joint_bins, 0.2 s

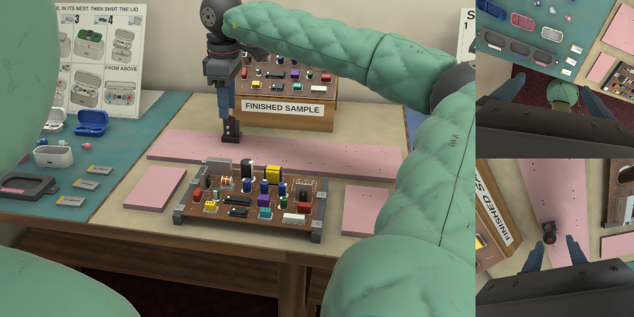R joints 93 28 -84 86 -88 97 -24, 866 -60 920, -1 0 -100, -99 13 1, 44. L joints 93 54 -64 111 102 -115 60, 680 294 1086, 0 0 -100, 0 -100 0, 110. Torso joints 499. Camera -57 -213 1350, 85 12 -52, 12 -99 -4

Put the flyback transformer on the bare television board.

128 126 127 124 127 128 125 102 128 128 128 128 128 128 128 255 128
